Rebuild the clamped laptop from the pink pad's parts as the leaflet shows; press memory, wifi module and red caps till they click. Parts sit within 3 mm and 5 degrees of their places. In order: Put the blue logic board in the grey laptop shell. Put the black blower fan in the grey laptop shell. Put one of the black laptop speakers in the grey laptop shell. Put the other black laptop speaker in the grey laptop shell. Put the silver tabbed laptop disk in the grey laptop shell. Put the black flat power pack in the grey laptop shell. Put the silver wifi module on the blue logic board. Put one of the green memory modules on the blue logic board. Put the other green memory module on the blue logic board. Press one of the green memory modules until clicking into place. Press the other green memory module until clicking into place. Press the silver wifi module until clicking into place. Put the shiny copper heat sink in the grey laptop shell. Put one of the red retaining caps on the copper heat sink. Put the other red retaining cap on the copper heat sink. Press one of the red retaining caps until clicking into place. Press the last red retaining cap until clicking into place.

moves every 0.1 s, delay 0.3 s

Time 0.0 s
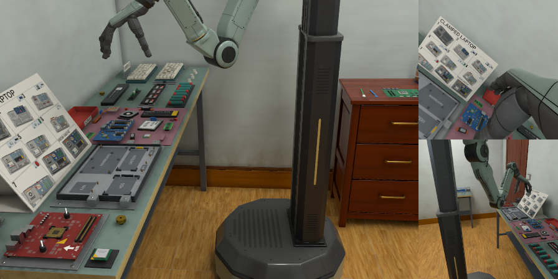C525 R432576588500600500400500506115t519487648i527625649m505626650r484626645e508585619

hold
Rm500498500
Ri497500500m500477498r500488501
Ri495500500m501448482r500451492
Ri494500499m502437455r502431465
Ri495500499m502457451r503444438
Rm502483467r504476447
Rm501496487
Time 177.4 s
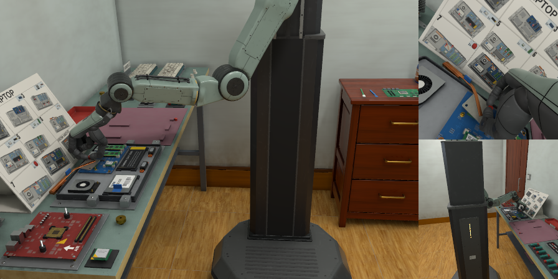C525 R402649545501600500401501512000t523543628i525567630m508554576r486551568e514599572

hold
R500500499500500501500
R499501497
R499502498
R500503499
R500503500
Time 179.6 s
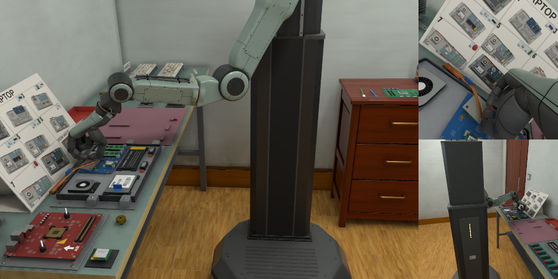C525 R402649545500600500401500512000t523542629i525567630m508554576r486551568e514599572

R500501502
R500502502
R500503501
R500503500
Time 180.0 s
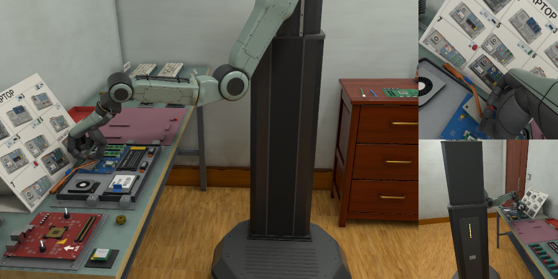C525 R402649545500600500401500512000t523542629i525567630m508554578r486550570e514599572

R500504500
R500504500t501503499
R500505500t501504499i501496498r500501499
Ri501495498m500500499r500501498
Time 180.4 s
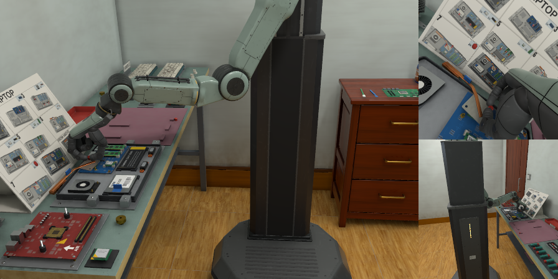C525 R402650545500600500401500512000t523542628i525567630m508554578r486550570e514599572

Rt501505499
Ri501494498
Rt501506499m500500499
hold
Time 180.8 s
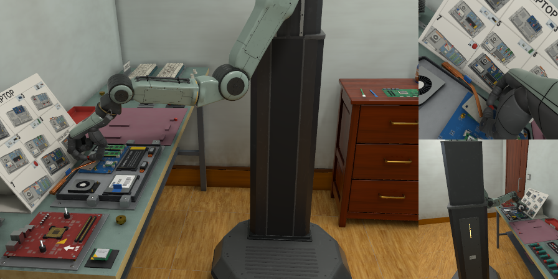C525 R401650545500600500401500512000t523543627i525567629m508554577r486551568e514599572

R501502500i501494497
R501500500
R500498500
R500497500
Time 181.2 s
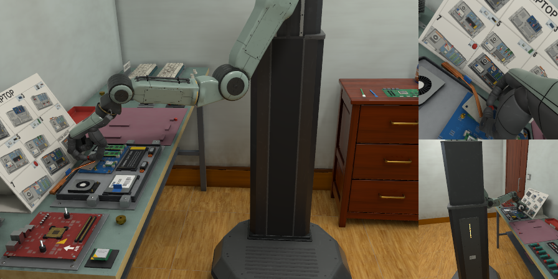C525 R401650545500600500401500512000t523543628i525567630m508554576r486551568e514599572

R500497500t501503499i501496498
Rt500501500i500497499
Rm500500501r500500501
Rt500502499m500500502
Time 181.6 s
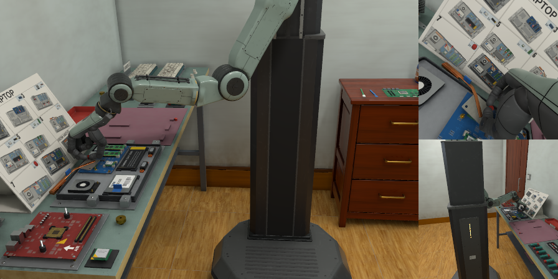C525 R401649545500600500401500512000t523543628i525567630m508554576r486551568e514599572

hold
R501500501
hold
R501502501m500500501r500499501
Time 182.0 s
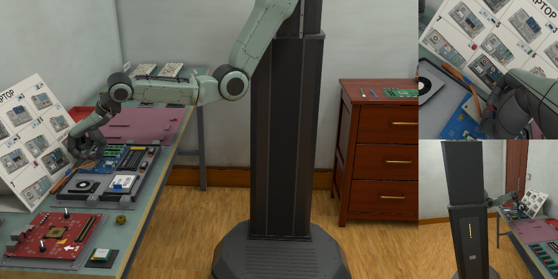C525 R401649545500600500401500512000t523542629i525567630m508554577r486551569e514599572

R501503501
R500504501
R500504500t501503499
R500505500t501504499m500500499
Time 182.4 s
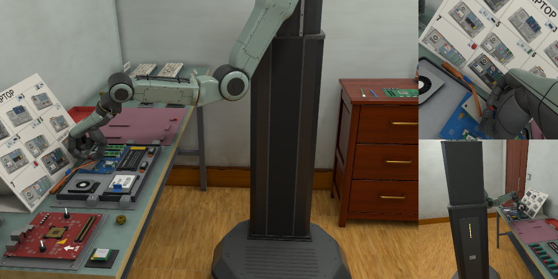C525 R402649545500600500401500512000t523542629i525567630m508554578r486551569e514599572

Ri501496498m500500498r500501499
R500505500t501505499i501495498r500501498
Ri501495497
R501505500t501506498i501494497m500500499
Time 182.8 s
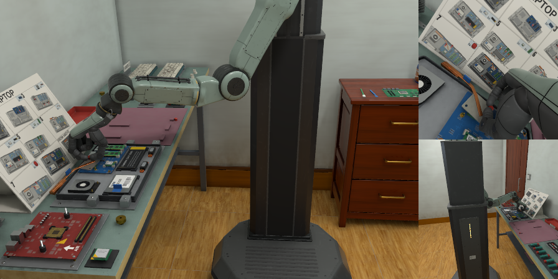C525 R402650546500600500401500512000t523542628i525567630m508554578r486551570e514599572

hold
hold
R501502500
R501500500
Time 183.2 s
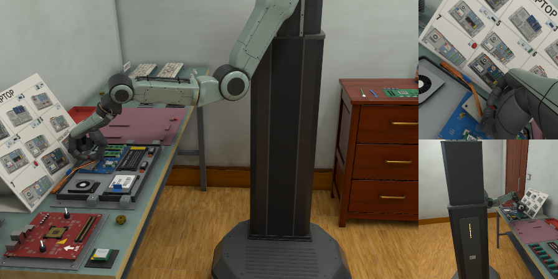C525 R402650545500600500401500512000t523543627i525566629m508554576r486551568e514599572

R500498500t500505499i501496499
R500495500t499503500i500498500
Rt498498503i499502503m500499513r500497512
Rt499501502i500500502
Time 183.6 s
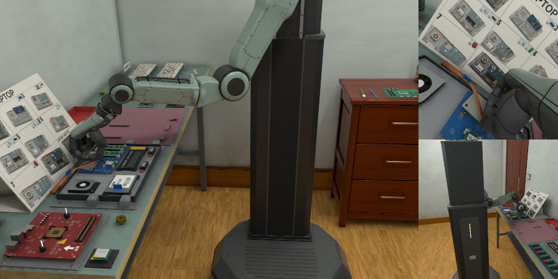C525 R402650546500600500401500512000t524547626i526562628m508554576r486551568e514599572

Rt500504501i500499501
Rt500502499
Rt500503498i500496498m500500499r500500499
R500492500500499500500t500500498i500499498
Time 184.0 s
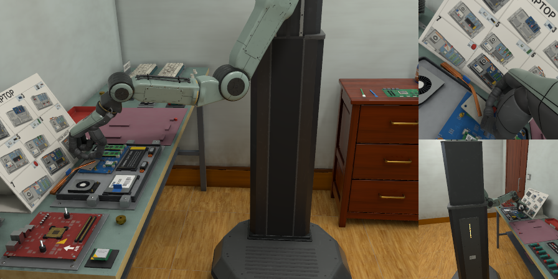C525 R402649546500600500401500512000t522546629i525564631m508552587r486548577e514599572

R500482499500498500500t500492502i499508500m499500500r500500499
R497480495502492499500t500486501i498517500m499500502r500500501
R494485491504483498500t500485502i498516501m500500502
R491489487506477498500i499510500
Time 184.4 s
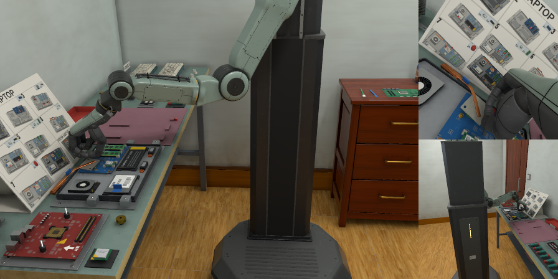C525 R402647545500600500401500511000t522547628i525564630m508552588r486548578e514599572

R490492485507473498500t500496499
R491494483508470498500
R491496483508469499500
R491498483507469501500
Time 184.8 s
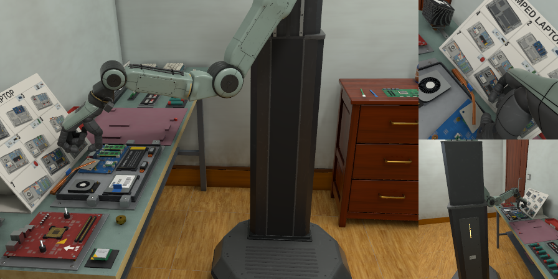C525 R399641542502600506401502489015t522532630i523580631m508552590r486548579e510596572

R491499484507470502500
R492500484507470502500
R492500484507471503500
R493501486506473504500
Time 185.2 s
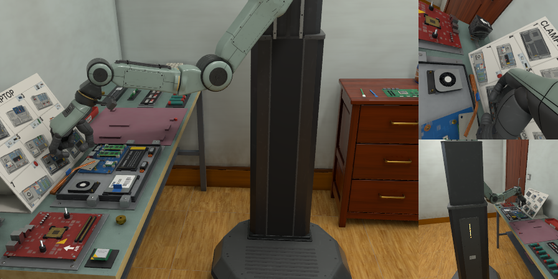C525 R394639535496598520419508442017t522531629i523582631m508552590r486548579e501590569

R494502488505476504500
R496504491503481503500
R497505493502485502500
R498504496501491502500
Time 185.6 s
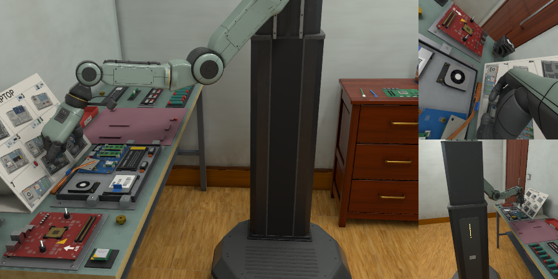C525 R391639529483595525446513417017t522531629i523582631m508552590r486548579e495583567

hold
R500500500500499500500
hold
hold
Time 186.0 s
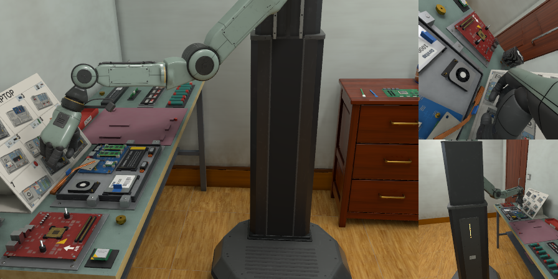C525 R389641526474593524466515407017t522531629i523582631m508552590r486548579e491580566

R501506502
R502512504500501499500
R502515504
R501513502
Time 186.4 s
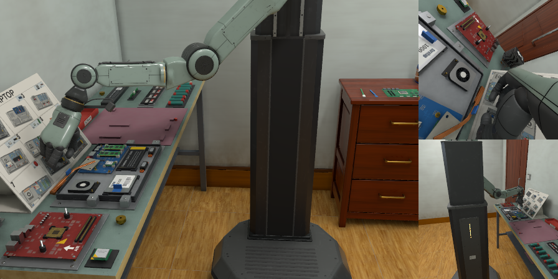C525 R388641526474593524467515407017t522531629i523582631m508552590r486548579e491580566

R501513501
R500511501
R500509500
R500506500
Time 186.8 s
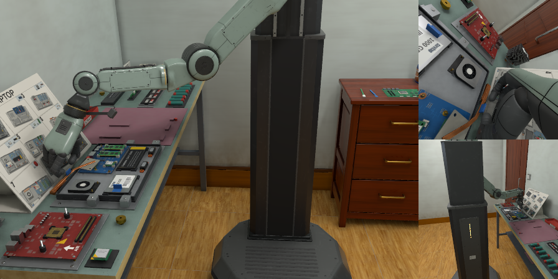C525 R389647527475594525466515407017t522531629i523582631m508552590r486548579e491580567

hold
hold
hold
Rt500502500i500498500
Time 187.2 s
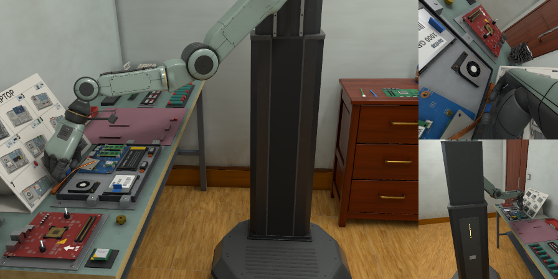C525 R389651527475594525466515407017t522531629i523581630m508552590r486548579e491580567

Rt500505500i500495500
hold
Ri501495500
Ri500495500
Rt500501500i500495500
Rt500500499i500498499
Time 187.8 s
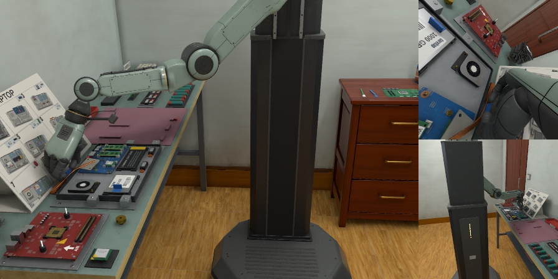C525 R389651527475594525466515407011t522535629i523577631m508552590r486548579e491580567

Rt501506497i501494497m500500497r500500497
Rt502512495i502489494m500499496r500500496
Rt501513495i502488494m500500496
Rt501514495i502487494m500500496r500500497
